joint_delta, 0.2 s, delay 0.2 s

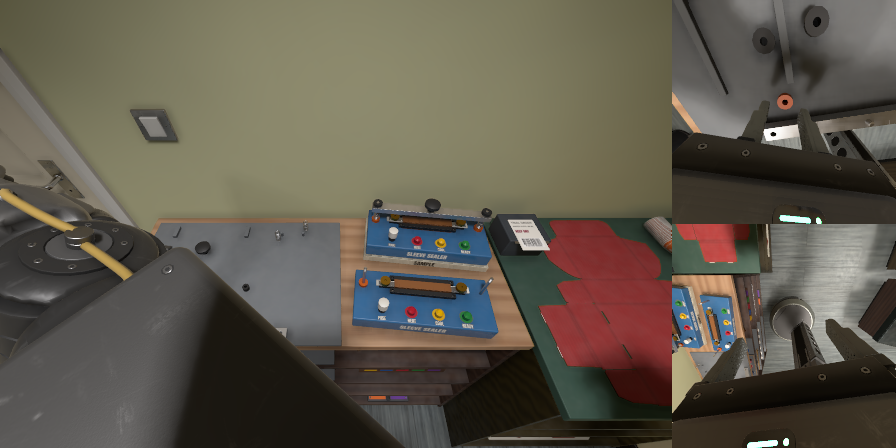R joints 154 42 -119 129 -75 45 -152, 369 -290 1366, 0 0 -100, -61 -79 0, 110. L joints 65 104 -132 117 -25 -19 -76, 94 574 905, 0 0 -100, 27 -96 0, 40. Torso joints 900. Head 40 49. Camera 109 50 1593, 51 42 -75, 64 -77 0

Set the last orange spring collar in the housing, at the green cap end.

R499501500503501498502500 L452434466462591501514500 T501
